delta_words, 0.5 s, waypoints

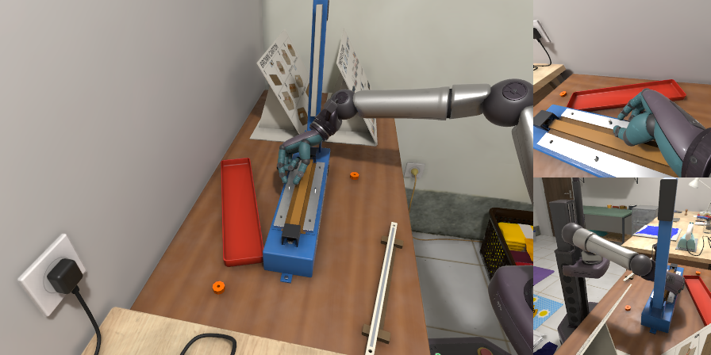R 41 514 692, -15 74 -65, -97 1 24, 4, tips 15 33 124, 16 61 126, 6 44 74, -10 40 66, -22 39 60. Base. Camera 596, -2 59 81, 100 4 0

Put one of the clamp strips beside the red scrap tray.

R down 4 tipaway 0 close 4t499505500i500495500m500500499l500500500 B500500500
